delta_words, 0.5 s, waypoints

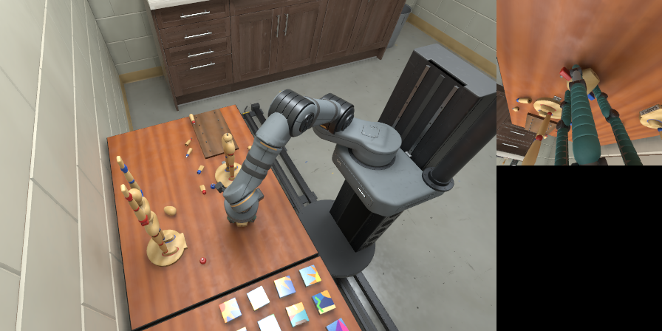R -20 894 466, -1 95 30, 4 30 -95, 57. Base. Camera 920, 0 79 61, 100 0 0

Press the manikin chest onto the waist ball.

R right 47 up 114 away 65 tipaway 29 ccw 7 tipright 2 close 9
